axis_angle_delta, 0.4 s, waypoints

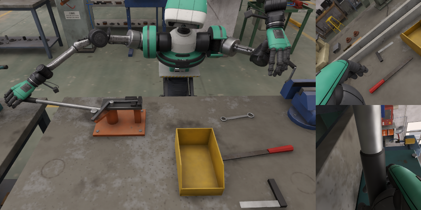R 461 -886 55, 3 -73 -68, 97 -14 18, 20, tips 17 29 124, 21 64 125, 4 65 125, -12 65 122, -27 67 109. L 566 267 327, 1 0 -100, -100 0 -1, 96, tips 15 12 123, 21 -106 124, 4 -106 125, -13 -107 122, -28 -104 102. Camera 1270 -167 707, -77 1 -64, 1 100 0

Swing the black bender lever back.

right position: 1.4 0.2 0.0; rotation: 0.06 0.69 -0.72 1.8; gripper: 0.5; thumb: -0.1 2.3 -0.7; index: 0.0 0.0 0.0; middle: 0.0 0.0 0.0; ring: 0.0 0.0 0.0; little: 0.0 0.0 0.0
left position: 0.0 0.0 0.0; rotation: 0.46 0.76 -0.45 0.5
